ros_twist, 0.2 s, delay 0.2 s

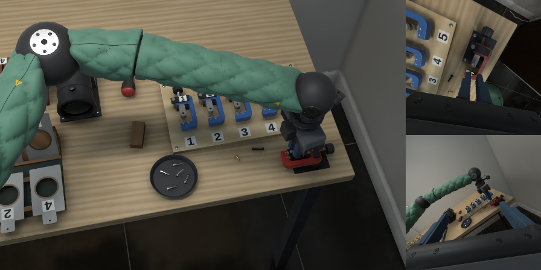R 599 -225 261, 67 74 -7, 67 -64 -37, 110. L 895 34 78, -1 0 -100, -41 -91 0, 12. Camera 307 -236 1182, 36 34 -87, 70 -72 1

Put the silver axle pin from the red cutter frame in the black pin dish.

right_twist: {linear: {x: 0.000, y: 0.000, z: 0.000}, angular: {x: 0.00, y: 0.00, z: 0.00}}
right_gripper: {position: 0.110}
left_twist: {linear: {x: 0.002, y: -0.003, z: -0.002}, angular: {x: 0.00, y: 0.00, z: 0.00}}
left_gripper: {position: 0.012}
